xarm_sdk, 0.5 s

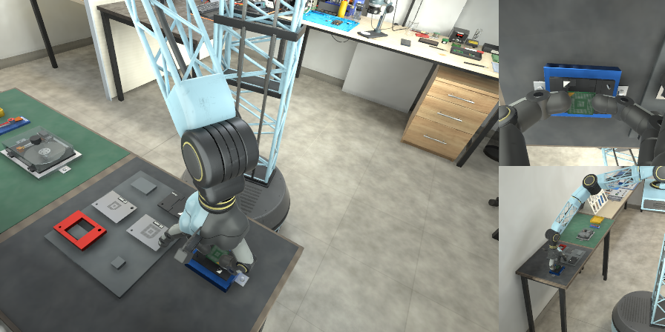R 752 238 39, -3 -1 -100, -17 -99 1, 24, tips 0 -25 157, 30 105 171, 0 22 159, -30 106 171. Camera 1052 370 572, -73 -21 -65, -36 93 11
arm.set_servo_cartesian([751.6, 238.4, 39.2, 179.2, 1.7, -9.6])
arm.set_gripper_position(134)
arm.move_thumb(0.0, -25.1, 157.4)
arm.move_index(30.3, 105.1, 170.8)
arm.move_middle(0.0, 22.2, 159.1)
arm.move_ring(-30.3, 105.7, 170.7)

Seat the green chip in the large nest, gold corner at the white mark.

arm.set_servo_cartesian([751.0, 238.8, 28.3, 179.2, 1.6, -9.6])
arm.set_gripper_position(50)
arm.move_thumb(0.0, -23.4, 156.6)
arm.move_index(30.3, 104.9, 170.9)
arm.move_middle(0.0, 19.1, 158.0)
arm.move_ring(-30.3, 105.3, 170.9)
